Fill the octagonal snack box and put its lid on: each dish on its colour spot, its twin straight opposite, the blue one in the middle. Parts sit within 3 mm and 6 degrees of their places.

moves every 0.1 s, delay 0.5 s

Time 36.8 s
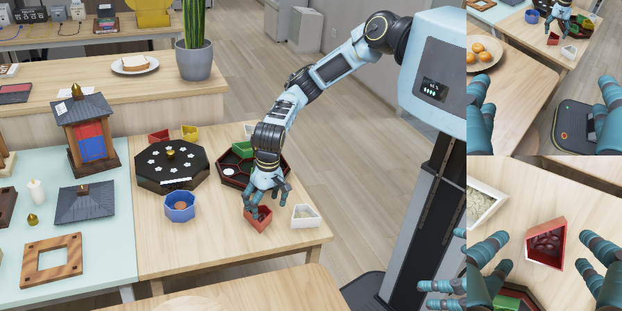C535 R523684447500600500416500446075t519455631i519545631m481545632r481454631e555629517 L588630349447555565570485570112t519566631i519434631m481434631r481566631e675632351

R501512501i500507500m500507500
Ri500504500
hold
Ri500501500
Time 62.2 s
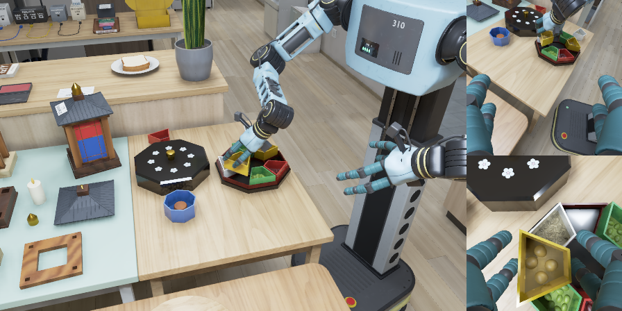C535 R505678498451582530551500586069t519458631i519543632m481535632r481465632e531625558 L572630417447555565570485570112t519566631i519434631m481434631r481566631e659632420

R501513500
R500520500
R500523501
R500522501
R501518501
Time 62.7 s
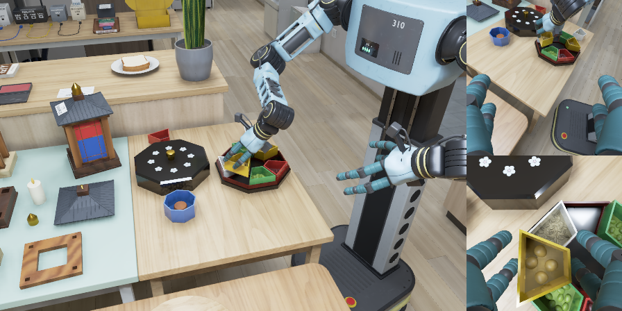C535 R505679498451582529551500586069t519458631i519543632m481535632r481465632e531626558 L572630417447555565570485570112t519566631i519434631m481434631r481566631e659632420

R501514501
R501510501
R501506501
R500503502
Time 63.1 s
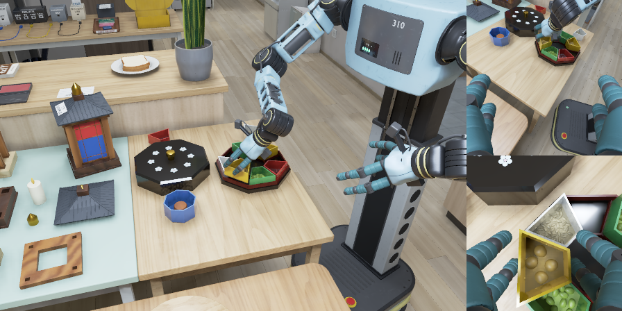C535 R505686498451582530552500586069t519458631i519543632m481535632r481465632e533627557 L572630417447555565570485570112t519566631i519434631m481434631r481566631e659632420

hold
R500500501
hold
hold
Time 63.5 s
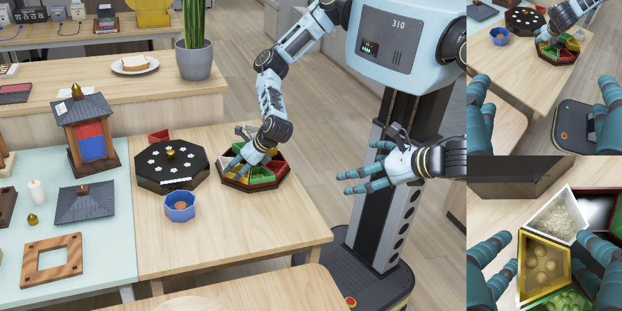C535 R505690497451582529551500586069t519458631i519543631m481535632r481465632e534628556 L572630417447555565570485570112t519566631i519434631m481434631r481566631e659632420

Rm500488499r500512499
R500498501m500496500r500504500
R500494501t500499500i500501500m500501500r500499500
R500488502t500496500i500504500m500503500r500497500
R501478506500502499500m500504500r500496500
R503470512500504499500t500498500i500501500
R505471526500510499500m500507500r500493500
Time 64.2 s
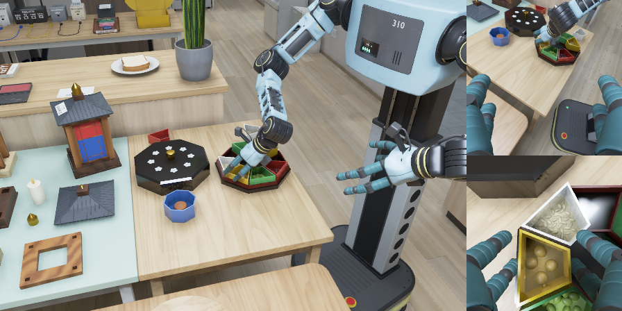C535 R505690497451582529551500586069t519458631i519543631m481536632r481464632e534628556 L572630417447555565570485570112t519566631i519434631m481434631r481566631e659632420

R508478541500516499500i500500499m500506499r500494499
R511487556500522499500r500495499
R513494567500526499500i500501500
R514498574500528499500e502495551
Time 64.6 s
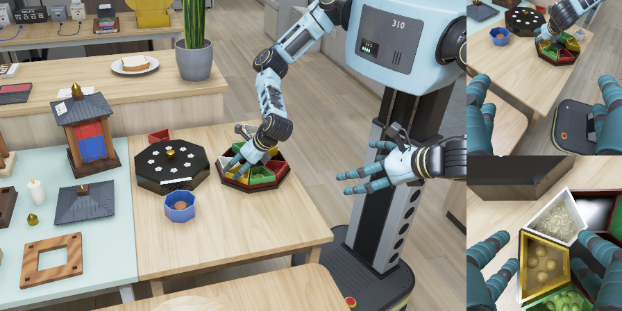C535 R505686498451582530552500585075t519454631i519545632m481539632r481461632e533627558 L572630417447555565570485570112t519566631i519434631m481434631r481566631e659632420

R514500576500529499500e501488554
R514500577500530499500e503483556
R514500577500530499500
R515500577499530499500
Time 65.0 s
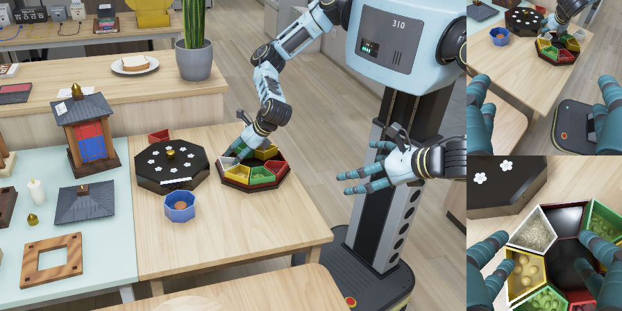C535 R508679511458583537566500575074t519454631i519545631m481545631r481455631e532627569 L572630417447555565570485570112t519566631i519434631m481434631r481566631e659632420

R515500576499530499500
R514502570500528499500
R512504562500524499500
R509507545500518499500
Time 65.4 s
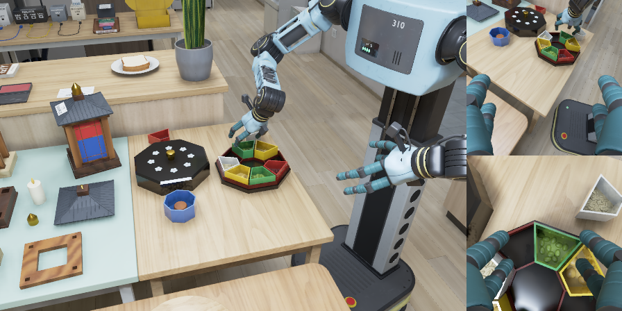C535 R513679535472584546586500551075t519454631i519546631m481545631r481455631e533622588 L572630418447555565570485570112t519566631i519434631m481434631r481566631e659632420

R505508529500512500500
R503506515
hold
hold
